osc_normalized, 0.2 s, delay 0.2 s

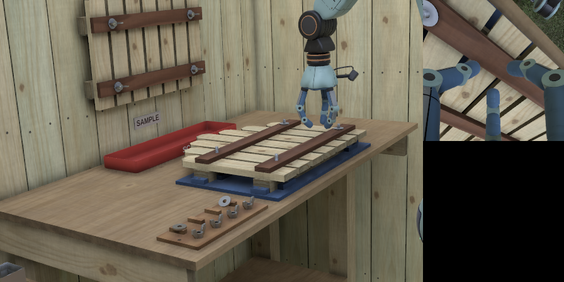R 313 -90 108, -1 -1 -100, -2 100 -1, 37, tips 0 -27 147, 23 13 147, -23 13 147. Base. Camera -211 1445 467, 47 -85 -24, -88 -47 -6

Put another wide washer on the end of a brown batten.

[0.057, 0.350, -0.001, -0.003, 0.002, 0.141, 0.47, 0.000, 0.000, 0.000, 0.000, 0.000, 0.000, 0.000, 0.000, 0.000, 0.000, 0.000, 0.000]
